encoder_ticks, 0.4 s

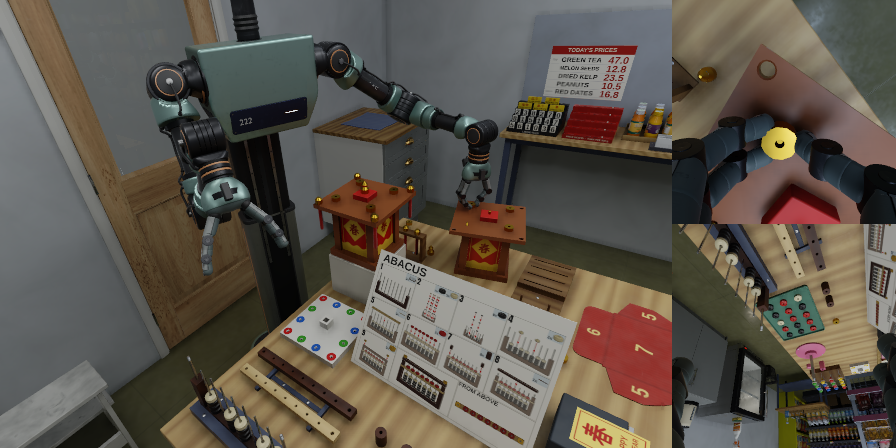R joints 19 0 126 0 -111 -90, 541 -239 398, 56 0 -83, 0 100 0, 126, tips 0 -75 146, 12 74 147, -12 74 147. L joints 0 54 87 54 -88 -114, 415 534 193, 0 0 -100, 38 93 0, 12, tips 0 14 144, 12 -15 146, -12 -14 145. Torso joints 935. Base. Camera 1142 -350 795, -76 39 -52, 50 86 -8
2262,2053,3487,2052,787,1027,126,0,-75,146,12,74,147,-12,74,147,2047,2663,3041,2663,1043,746,12,0,14,144,12,-15,146,-12,-14,145,935,0,0,2048

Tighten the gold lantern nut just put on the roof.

2262,2051,3487,2050,787,1026,126,0,-75,146,12,74,147,-12,74,147,2044,2663,3042,2661,1048,710,0,0,-20,121,12,15,130,-12,14,130,934,0,0,2048
